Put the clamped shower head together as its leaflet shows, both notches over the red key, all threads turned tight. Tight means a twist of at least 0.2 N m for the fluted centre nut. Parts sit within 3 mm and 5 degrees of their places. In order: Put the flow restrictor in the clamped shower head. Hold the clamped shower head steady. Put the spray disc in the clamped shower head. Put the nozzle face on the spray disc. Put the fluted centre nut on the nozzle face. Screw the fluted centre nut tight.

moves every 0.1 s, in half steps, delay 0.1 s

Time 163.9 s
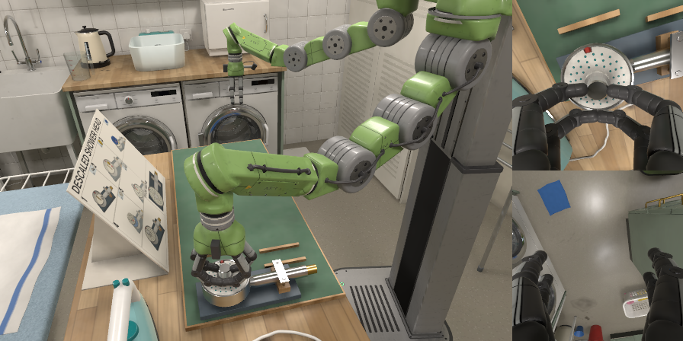C532 R475642640500600500502500400126t518426647i518574647m482574647r482426647e538590596 L478642379501600500598500482020t518517630i518481631m482495629r482505629e542599416

L489500512500616500500
L492500515500614500500
L496500518500614500500
L500500518500616500500
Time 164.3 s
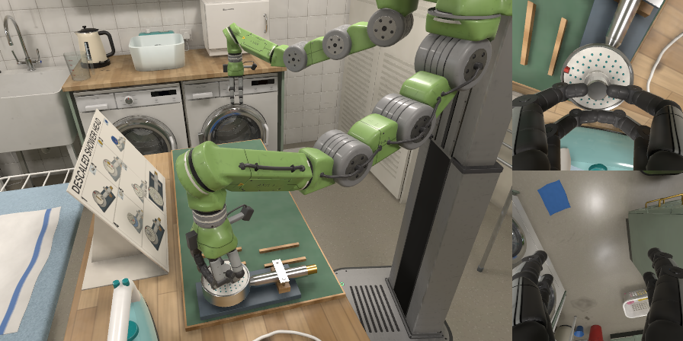C532 R475642640500600500502500400126t518426647i518574647m482574647r482426647e538590596 L475642381500600500548500412020t518517630i518481631m482495629r482505629e541596417

L504500519500616500500
L508500518500616500500
Re498496500 L512500517502616500500e510490511
L515500514502616500500
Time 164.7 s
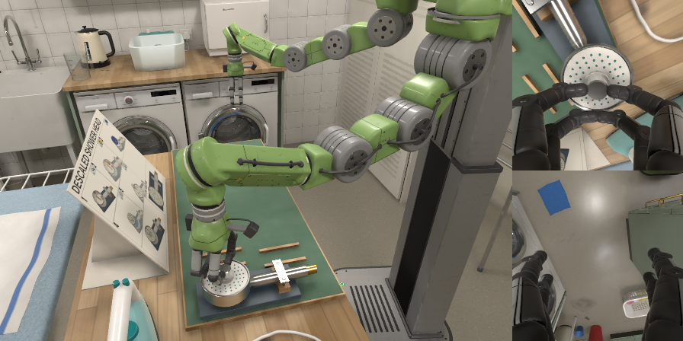C532 R475642640500600500502500400126t518426647i518574647m482574647r482426647e538590596 L474642385501600500463500407020t518517630i518481631m482495629r482505629e542595420

L518500512500616500500
L521500509500614500500
L521500505502614500500
L522500501500616500500
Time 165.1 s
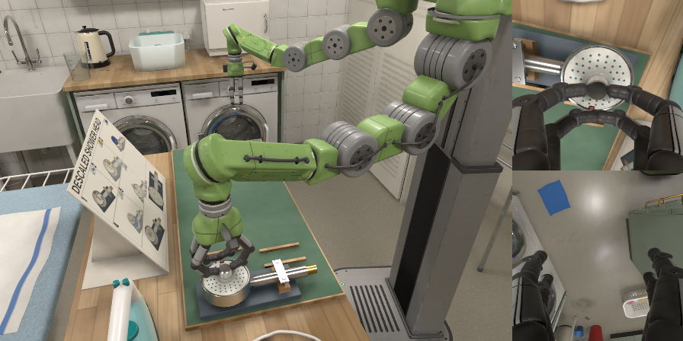C532 R475642640500600500502500400126t518426647i518574647m482574647r482426647e538590596 L477642387500600499405500470020t518517630i518481631m482495629r482505629e545593422

L523500497500616500500
L520500492500614498500
L519500488500614498500
L515500487500602500500t500492496i500513494m500511494r500489494
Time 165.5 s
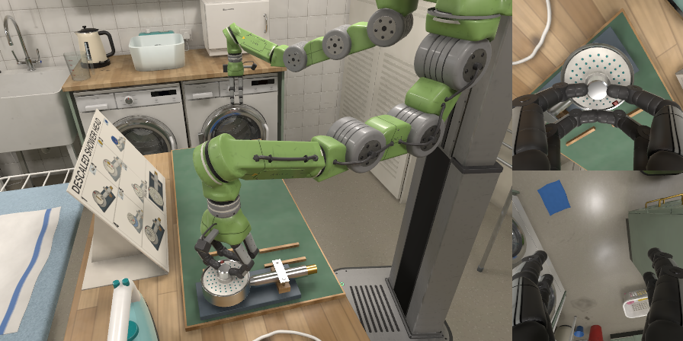C532 R475642640500600500502500400126t518426647i518574647m482574647r482426647e538590596 L481642387500600500417500555020t518517630i518481631m482495629r482505629e549591423

L511500488500580500500t500501500i500501500m500501500r500499500
L508500492500550500500i500499500m500499500r500501500
L505500495500520500500t500502500i500499500m500499499r500501499
Lt500502500i500498500m500499499r500501499
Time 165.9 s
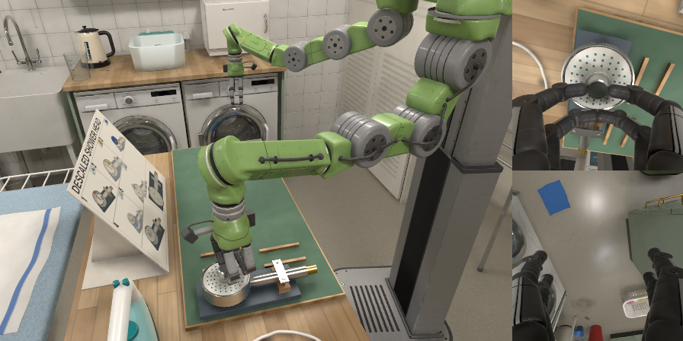C532 R475642640500600500502500400126t518426647i518574647m482574647r482426647e538590596 L483642385500600500463500593022t518519631i518480631m482494630r482507630e550588422

L502498499500500500500t500502500i500497500m500498500r500502500
Lt500507499i500492499m500488500r500512500
Lt500506501i500494500m500486501r500514501
Lt500502500i500498500m500488501
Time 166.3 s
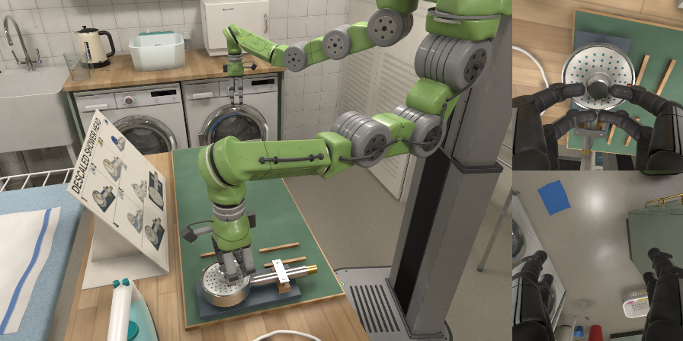C532 R475642640500600500502500400126t518426647i518574647m482574647r482426647e538590596 L483642385500600500465500594030t518523631i518477631m482490630r482511630e550588422

Lt501497500i500502500
L502500500i500504500m500497500
Lr500501500
Lt500499500r500501500
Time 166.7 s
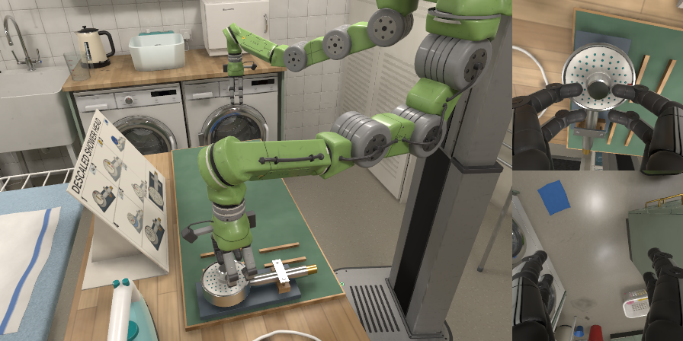C532 R475642640500600500502500400126t518426647i518574647m482574647r482426647e538590596 L483642385500600500465500594032t519523631i518475631m482478631r482522630e550588422

hold
hold
L501500502500476500500
L499500506500446500500
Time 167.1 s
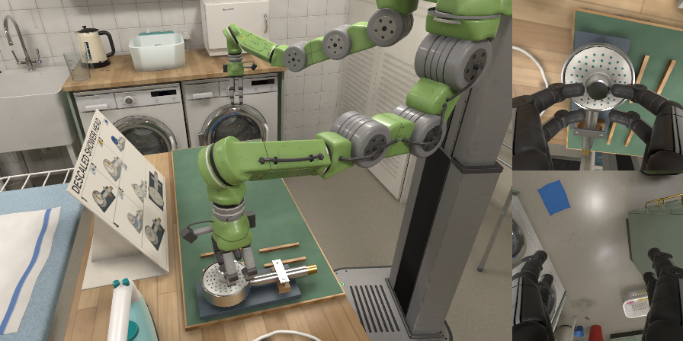C532 R475642640500600500502500400126t518426647i518574647m482574647r482426647e538590596 L483642385500600500463500593029t519522631i518477631m482478631r482522630e550588422

L494498509500418500500
L491498510500396500500
L488498509500386502500
L486498507500384502500
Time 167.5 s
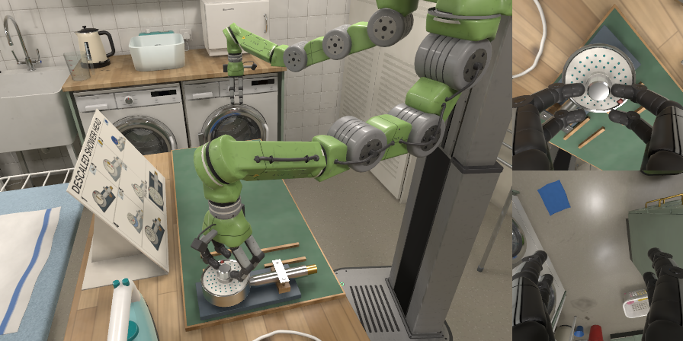C532 R475642640500600500502500400126t518426647i518574647m482574647r482426647e538590596 L481642387500600500413501549029t519522631i518477631m482478631r482523630e549591422

L485500503500384500500
L484500496500386500500
L487498495500384500500
L488498491500384500500
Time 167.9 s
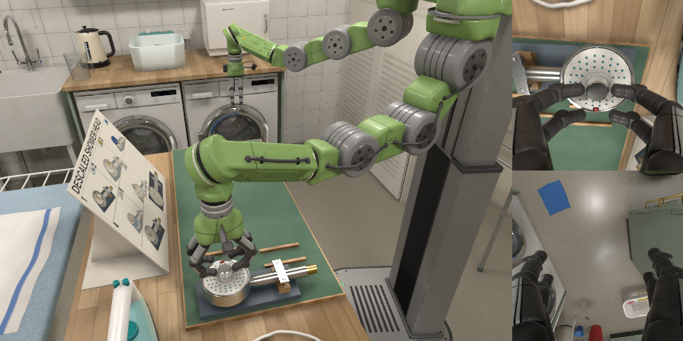C532 R475642640500600500502500400126t518426647i518574647m482574647r482426647e538590596 L477642387501600500407500464029t519522631i518477631m482478631r482523630e545594422

L491498488500384502500
L493498484500384502500
L498498483500384500500
L500498482500386500500
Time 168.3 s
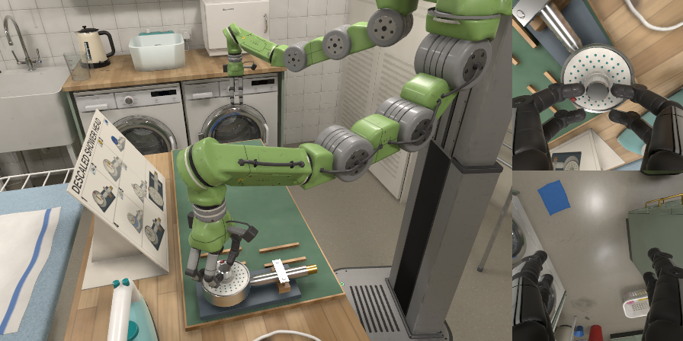C532 R475642640500600500502500400126t518426647i518574647m482574647r482426647e538590596 L474642384501600500469500405029t519522631i518477631m482478631r482523630e542595420

L504498482500384500500
L508498483500384500500
L512498484500384500500
L513498487500384500500
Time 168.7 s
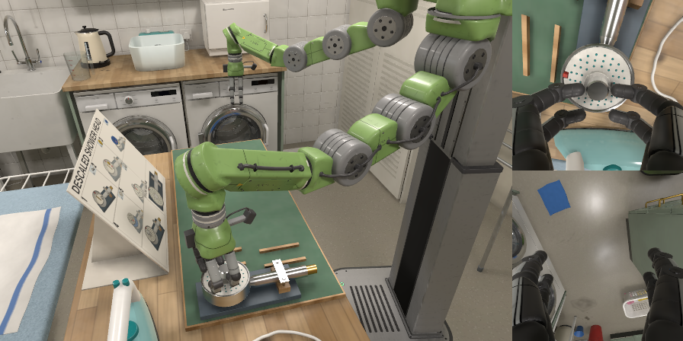C532 R475642640500600500502500400126t518426647i518574647m482574647r482426647e538590596 L475642380501600501554500416029t519522631i518477631m482478631r482523630e541596417

L517500490500386500500
L520498492498386500500
L521498499500384500500
L520500501500384500500t500498500i500503500m500503500r500497500
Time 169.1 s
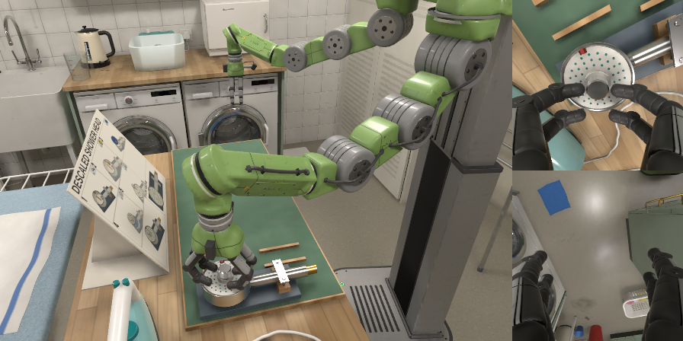C532 R475642640500600500502500400126t518426647i518574647m482574647r482426647e538590596 L478642378500600500599500489029t519522631i518477631m482478631r482523630e542599416

L519500505500384500500t500495500i500505500m500505500r500495500
L519498508500384500500i500505500m500505500r500495500
L518498512500386500500t500501500i500505500m500505500r500495500
L513498513500390500500i500501500m500505500r500495500
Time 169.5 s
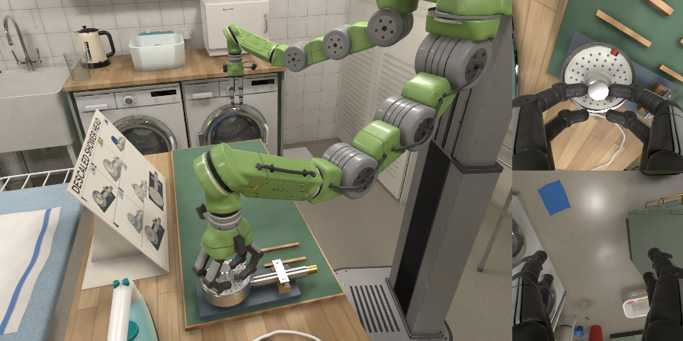C532 R475642640500600500502500400126t518426647i518574647m482574647r482426647e538590596 L482642380500600500571500570023t519520631i518481631m482482631r482518630e545604417

L509498512500408500500i500500499m500505500r500495500
L508500510500434500500m500505500r500495500
L505498505502466500500m500505500r500495500
L503498503502490500500m500505500r500495500
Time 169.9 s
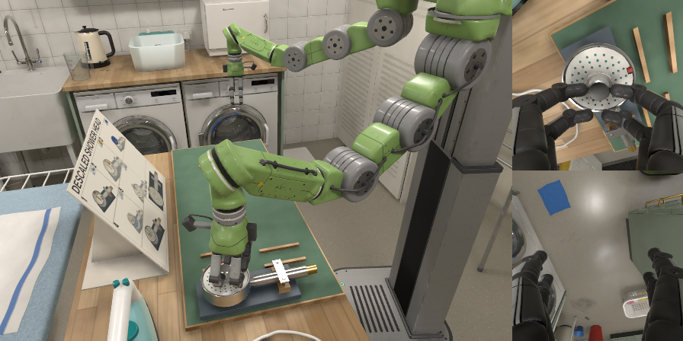C532 R475642640500600500502500400126t518426647i518574647m482574647r482426647e538590596 L483642382499600500521501598025t519522631i518481631m482487631r482513631e546607418

Lm500505500r500495500
Lm500505500r500495500
L502498499500506500500t500497500i500501500m500501500r500499500
L503498497500526500500t500491497i500510496m500508495r500492495
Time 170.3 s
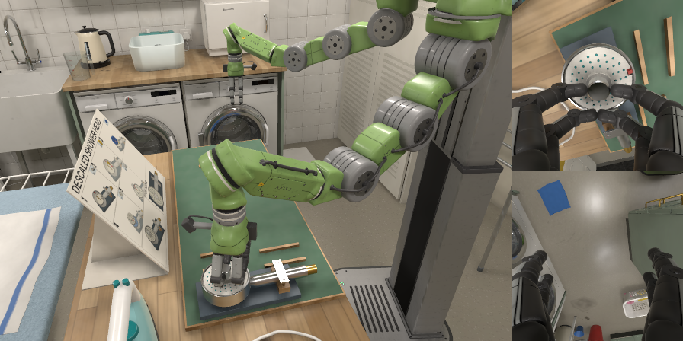C532 R475642640500600500502500400126t518426647i518574647m482574647r482426647e538590596 L483642382499600500517500599025t519521631i518480631m482493631r482507631e546607418

L502498492500548500500t500486493i500518490m500515488r500485488
L500498490500562500500t500484491i500523486m500520484r500480484
L498496489500570500500
L496496489500574500500t500483491i500524486m500520486r500480486
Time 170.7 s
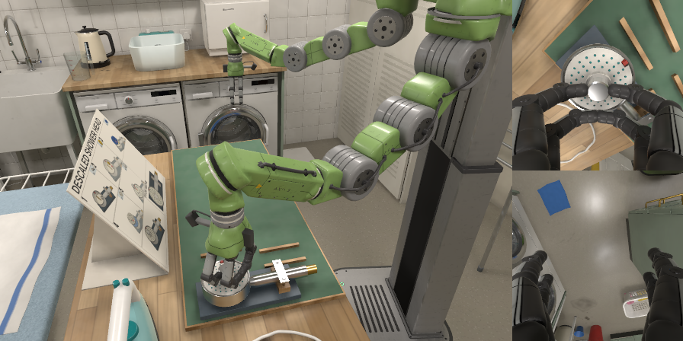C532 R475642640500600500502500400126t518426647i518574647m482574647r482426647e538590596 L482643381500600501552500585020t519518630i518482630m482495629r482505629e545606417

L496496491500574502500
L494496492500574502500
L493498494500574500500
L493498496500574500500
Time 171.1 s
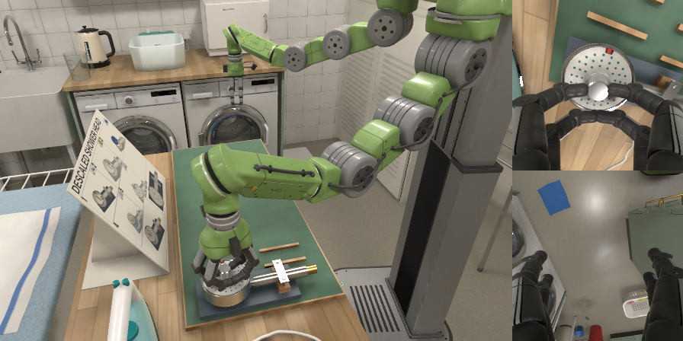C532 R475642640500600500502500400126t518426647i518574647m482574647r482426647e538590596 L480642379500600501590500543020t520518631i518482631m482495629r482505629e544603416

L492498498500574500500
L492498498500574500500
L492498500500574500500
L491498502500574502500
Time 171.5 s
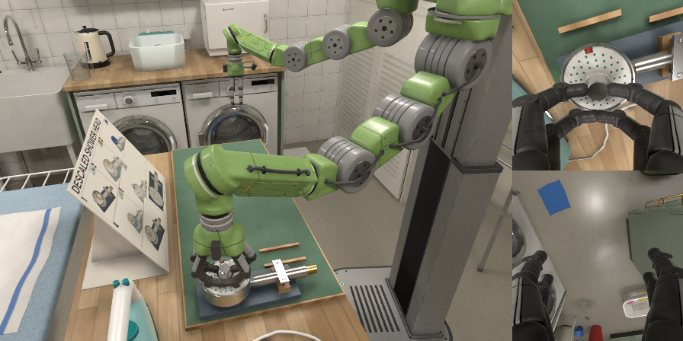C532 R475642640500600500502500400126t518426647i518574647m482574647r482426647e538590596 L478642379501600500599499488020t520518631i518482631m482495629r482505629e543600416

L493498504502574500500
L493498504502574500500
L494498507500572500500
L496498507500572500500
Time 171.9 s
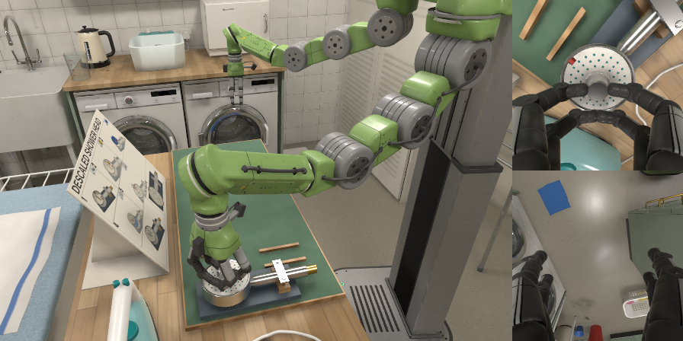C532 R475642640500600500502500400126t518426647i518574647m482574647r482426647e538590596 L476642380500600501577500436019t520517631i518482631m482495629r482505629e541597416

L496498509500572500500
L498498510500572500500
L500498510500572500500
L502498511500572500500
